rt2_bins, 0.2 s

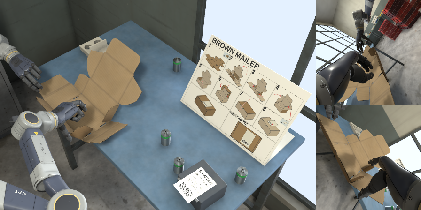R 485 -101 913, 37 -11 -92, 83 50 27, 96, tips 15 -12 123, 24 106 124, 6 106 125, -10 41 66, -21 39 60. L 481 167 894, 30 -49 -82, 17 87 -45, 7, tips 15 -34 125, 24 -57 126, 6 -55 126, -10 -41 66, -21 -39 60. Base. Camera 185 -862 1864, 45 49 -75, 74 -67 0

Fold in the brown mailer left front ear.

0 128 164 119 122 164 97 0 128 128 128 128 128 128 128 128 128 128 128 128 128 128 128 111 146 108 104 124 120 254 128 125 128 128 131 128 128 130 128 128 128 128 128 128 128 128 128 128
